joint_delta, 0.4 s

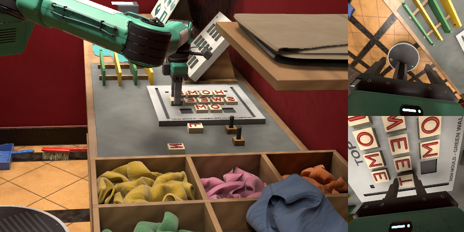R joints 64 70 -77 113 -103 82 71, 498 -383 47, 0 1 -100, -47 -88 -1, 41. L joints 103 33 -79 132 109 -95 111, 359 83 284, 0 0 -100, 17 -99 0, 110. Torso joints 612. Base. Camera -531 -1686 636, 58 73 -37, 80 -60 4

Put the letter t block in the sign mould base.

R496498498497496496500490 B500500500
